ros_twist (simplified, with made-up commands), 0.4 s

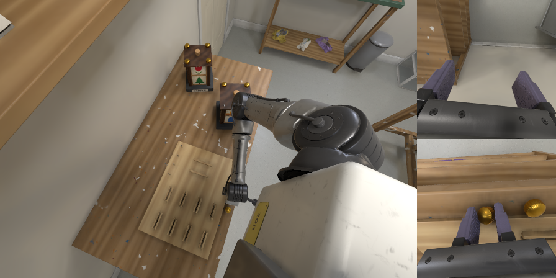R 110 -138 23, 0 0 -100, -26 97 0, 27. L 279 518 287, 0 0 -100, 0 100 0, 94. Base. Head -62 68. Camera 186 -50 857, 17 -33 -93, -89 -46 0

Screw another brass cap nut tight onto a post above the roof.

right_twist: {linear: {x: 0.002, y: 0.001, z: 0.029}, angular: {x: 0.00, y: 0.00, z: 0.00}}
right_gripper: {position: 0.000}
left_twist: {linear: {x: 0.000, y: 0.000, z: 0.000}, angular: {x: 0.00, y: 0.00, z: 0.00}}
left_gripper: {position: 0.094}
cmd_vel: {linear: {x: 0.000, y: 0.000}, angular: {z: 0.000}}
head: {pan: 0.00, tilt: 0.00}
